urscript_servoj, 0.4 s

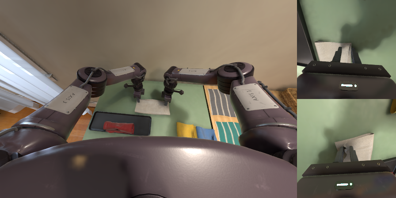R joints 77 18 -118 64 -62 11 58, 487 -138 802, -19 2 -98, -97 14 19, 19. L joints 73 1 -115 40 -68 14 36, 522 77 800, -18 2 -98, 97 -14 -18, 30. Torso joints 815. Base. Head 0 60. Camera 124 0 1508, 49 0 -87, 0 -100 0
servoj([1.3503, 0.3094, -2.0619, 1.1224, -1.0806, 0.1888, 1.0068]) # right
rq_move(211) # right
servoj([1.2733, 0.0106, -2.0131, 0.7042, -1.1953, 0.2359, 0.6246]) # left
rq_move(186) # left
set_torso([0.815])
set_base([0.000, 0.000, 0.0000])
set_head([0.0008, 1.0508])

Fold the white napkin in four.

servoj([1.3566, 0.3450, -2.0566, 1.1963, -1.0328, 0.0861, 1.0412]) # right
rq_move(176) # right
servoj([1.2868, 0.0990, -1.9736, 0.8625, -1.1270, 0.1150, 0.6844]) # left
rq_move(175) # left
set_base([0.000, 0.000, 0.0002])
set_head([0.0007, 1.0487])
